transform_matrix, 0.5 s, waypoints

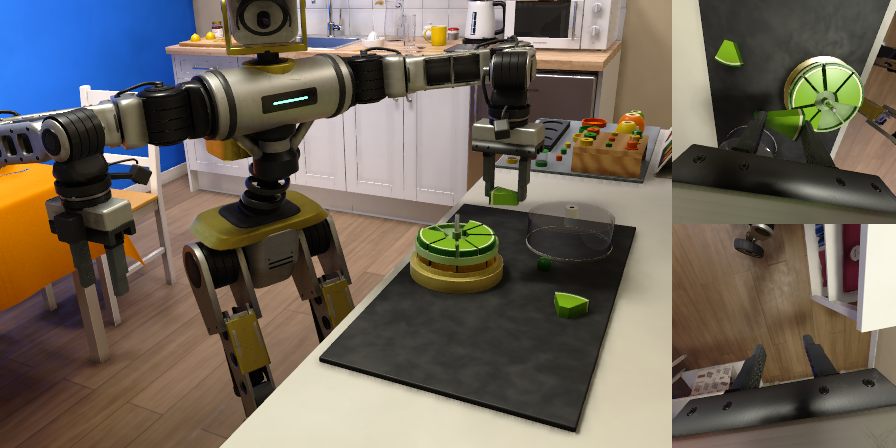R 304 -430 997, 0 0 -100, 89 46 0, 53. L 430 236 1000, 1 0 -100, -93 -37 -1, 48. Base. Camera 1167 -610 1411, -77 51 -39, 57 82 -5
right matrix: -0.464 0.886 -0.002 0.304 0.886 0.464 0.001 -0.430 0.001 -0.001 -1.000 0.997; gripper: 0.053
left matrix: 0.366 -0.931 0.013 0.430 -0.931 -0.366 0.002 0.236 0.002 -0.013 -1.000 1.000; gripper: 0.048
base: 0.000 0.000 0.000

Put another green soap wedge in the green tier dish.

right matrix: -0.464 0.886 -0.001 0.304 0.886 0.464 0.001 -0.430 0.001 -0.001 -1.000 0.997
left matrix: 0.143 -0.990 0.004 0.317 -0.990 -0.143 0.001 0.185 0.000 -0.004 -1.000 0.979; gripper: 0.038
